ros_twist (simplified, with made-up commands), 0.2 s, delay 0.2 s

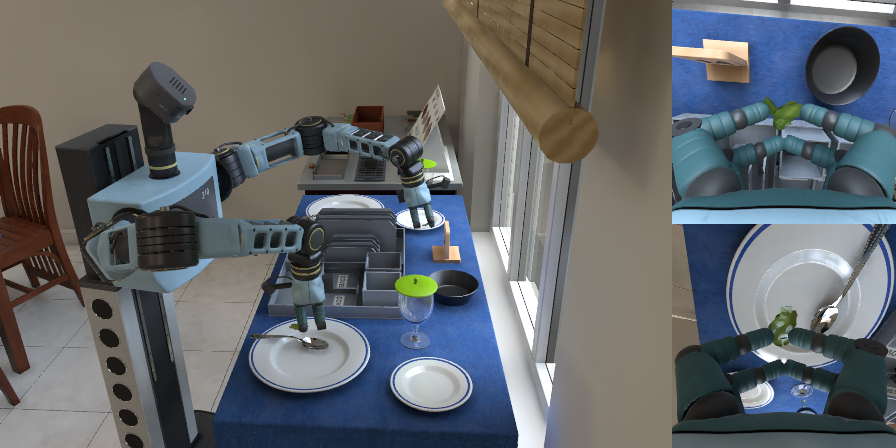R 417 -105 867, 0 0 -100, -44 90 0, 12, tips 19 -16 108, 19 12 108, -19 7 107, -19 -7 107. L 587 349 907, 24 6 -97, 25 -97 0, 26, tips 19 21 109, 19 -21 110, -19 -6 108, -19 7 108. Base. Camera 802 -1076 1591, -28 86 -42, 96 29 -4

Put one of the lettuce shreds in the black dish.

right_twist: {linear: {x: 0.000, y: 0.000, z: 0.000}, angular: {x: 0.00, y: 0.00, z: 0.00}}
right_gripper: {position: 0.000}
right_thumb: {thumb_x: 0.000, thumb_y: 0.000, thumb_z: 0.000}
right_index: {index_x: 0.000, index_y: 0.000, index_z: 0.000}
right_middle: {middle_x: 0.000, middle_y: 0.000, middle_z: 0.000}
right_ring: {ring_x: 0.000, ring_y: 0.000, ring_z: 0.000}
left_twist: {linear: {x: 0.103, y: -0.115, z: -0.180}, angular: {x: 0.05, y: -0.12, z: -0.07}}
left_gripper: {position: 0.011}
left_thumb: {thumb_x: 0.000, thumb_y: 0.000, thumb_z: 0.000}
left_index: {index_x: 0.000, index_y: 0.000, index_z: 0.000}
left_middle: {middle_x: 0.000, middle_y: 0.000, middle_z: 0.000}
left_ring: {ring_x: 0.000, ring_y: 0.000, ring_z: 0.000}
cmd_vel: {linear: {x: 0.000, y: 0.000}, angular: {z: 0.00}}
